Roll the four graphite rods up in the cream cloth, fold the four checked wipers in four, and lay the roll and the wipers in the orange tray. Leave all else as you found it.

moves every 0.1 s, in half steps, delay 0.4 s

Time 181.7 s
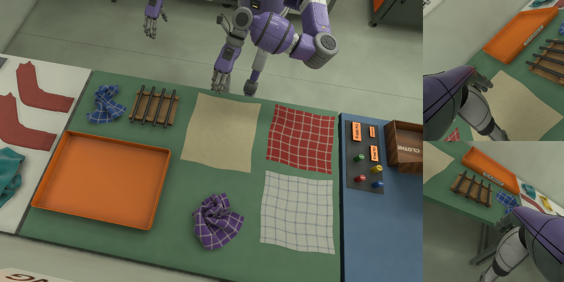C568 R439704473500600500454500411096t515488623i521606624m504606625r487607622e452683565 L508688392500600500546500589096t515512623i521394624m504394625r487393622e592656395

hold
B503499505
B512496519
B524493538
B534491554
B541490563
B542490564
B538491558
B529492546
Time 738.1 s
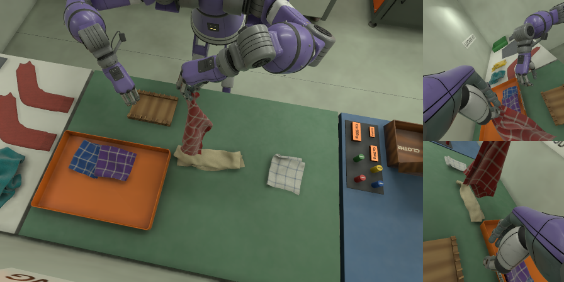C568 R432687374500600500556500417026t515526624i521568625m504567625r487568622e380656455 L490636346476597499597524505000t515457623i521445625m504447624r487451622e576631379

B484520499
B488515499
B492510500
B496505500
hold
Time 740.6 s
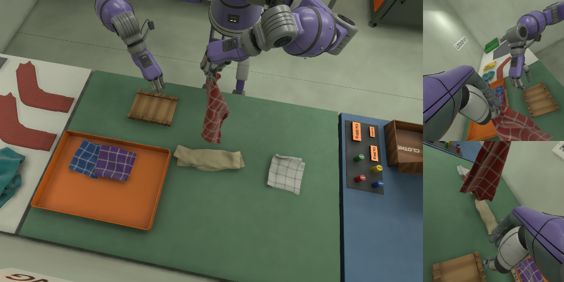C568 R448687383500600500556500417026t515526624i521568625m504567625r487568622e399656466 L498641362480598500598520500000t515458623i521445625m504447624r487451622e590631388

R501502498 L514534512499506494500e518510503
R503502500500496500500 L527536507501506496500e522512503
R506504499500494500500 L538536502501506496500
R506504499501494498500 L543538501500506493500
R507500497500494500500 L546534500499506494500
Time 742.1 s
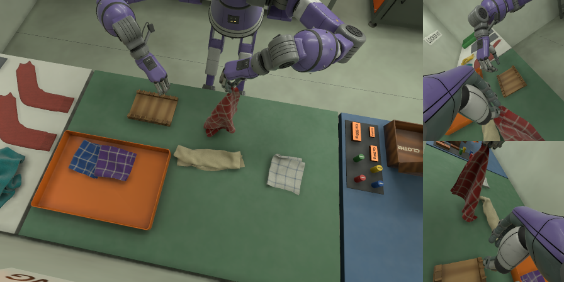C568 R453690383500600500567500426026t515526624i521568625m504567625r487568622e400658462 L519668367492600501599508486000t515458623i521445625m504447624r487451622e607644392

R506502499
L500500500
hold
hold
R510502500500498500500 L517512500
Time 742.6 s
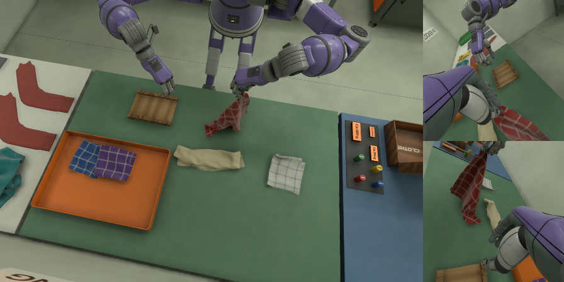C568 R456691383500600500569500427026t515526624i521568625m504567625r487568622e400659461 L525673367494600501599506486000t515458623i521445625m504447624r487451622e613647395

R517506500500496500500 L533526498500502497500
R524508500500494500500 L544532497
R524508500500494500500 L542532495
R524508500500494500500 L542532495500500497500
R523508499500494500500 L541534497e527506521
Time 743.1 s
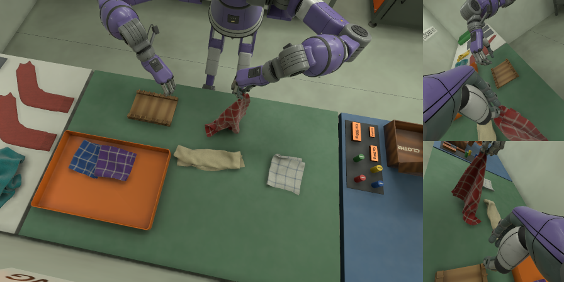C568 R458692383500600500570500429026t515526624i521568625m504567625r487568622e401660460 L530676367495600501599505485000t515458623i521445625m504447624r487451622e615648397

R524508500500494500500 L541532497500500497500
R524510500500494500500 L541532497
R526512501500494500500 L541534497500500497500
R527512499500494500500 L539532496
R527512499500492500500 L541532494500500497500
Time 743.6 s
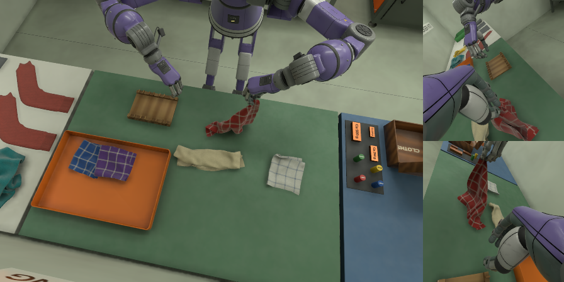C568 R464694383500600500574500433026t515526624i521568625m504567625r487568622e402661456 L541685366497600500599503485000t515458623i521445625m504447624r487451622e622651402

R529512501500492500500e507500483 L541532494
R529514501500492500500e507500483 L541534497500500497500
R530514499500492500500e511510481 L541534497
R530514499500492500500e511514481 L539534496
R530512499500492500500 L541532494500500497500
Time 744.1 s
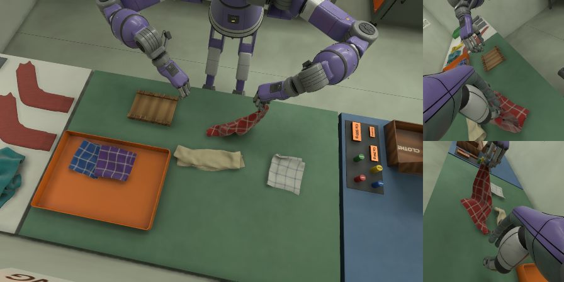C568 R471697383500600500578500438026t515526624i521568625m504567625r487568622e404663452 L551693364498600500599502485000t515458623i521445625m504447624r487451622e627654407

R529514501500492500500 L539534496
R529514501498492499500 L539532496
R528516502500492500500 L539534496
R526514501500494500500 L539534496
R527514499500492500500 L539534496
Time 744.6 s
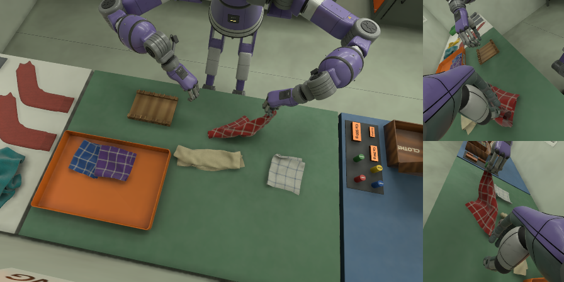C568 R479701383500600500582500443026t515526624i521568625m504567625r487568622e407666446 L562702363500600500599500485000t515458623i521445625m504447624r487451622e631656412

R527514499500492500500 L539532496
R522512500500494500500 L535530495
R517510500500494500500 L529526496
R513508499 L520518499
R510508500 L516512499
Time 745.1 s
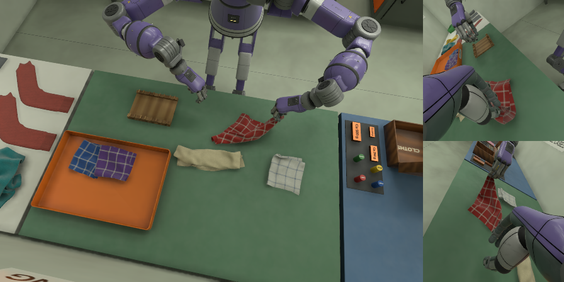C568 R485704383500600500586500449026t515526624i521568625m504567625r487568622e410669442 L571710362500600500599500485000t515458623i521445625m504447624r487451622e634658416

R504504501500498500500
L503502500
hold
hold
hold
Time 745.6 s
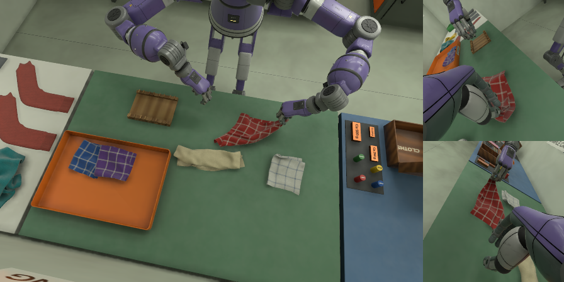C568 R489706383499600500588500452026t515526624i521568625m504567625r487568622e411670440 L576715362500600500599500485000t515458623i521445625m504447624r487451622e635659418

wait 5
R514504498
R529508496
R548512494501498498500
R562516492500496500500
R580526490500494500500e548518448
R591532488498494499500e558520445
R597536487498494499500
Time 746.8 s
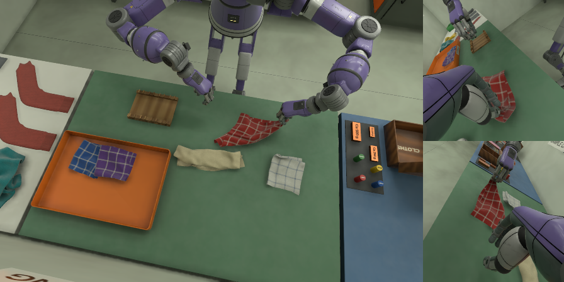C568 R492707382500600500588500452026t515526624i521568625m504567625r487568622e414672436 L576715362500600500599500485000t515458623i521445625m504447624r487451622e635659418

R594538488500494500500
R594540488498494499500
R587542487498496496500
R576540489496496495500
R563536490496496495500
